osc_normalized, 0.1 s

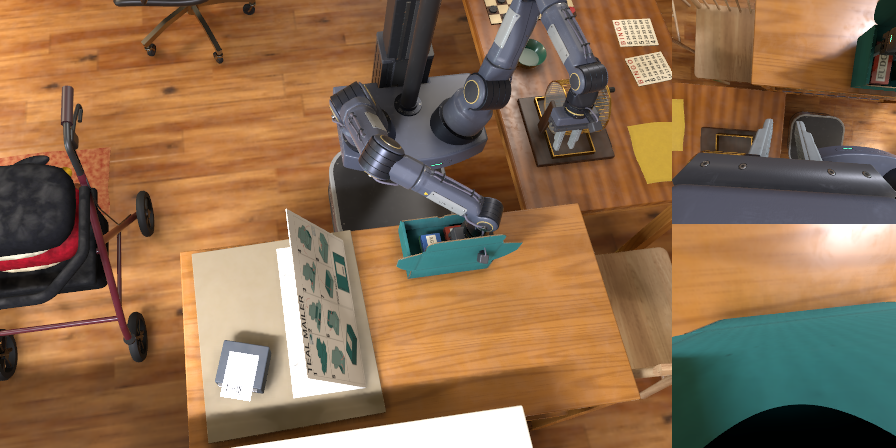R 508 48 874, 6 -14 -99, 0 -99 14, 67. L 312 336 1086, 25 0 -97, 0 -100 0, 30. Base. Camera 1101 -427 2575, -39 7 -92, 14 99 2

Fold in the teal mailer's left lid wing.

[-0.014, -0.004, 0.132, 0.000, 0.000, 0.000, -0.22, 0.000, 0.000, 0.000, 0.000, 0.000, 0.000, 0.45, 0.000, 0.000, 0.000]
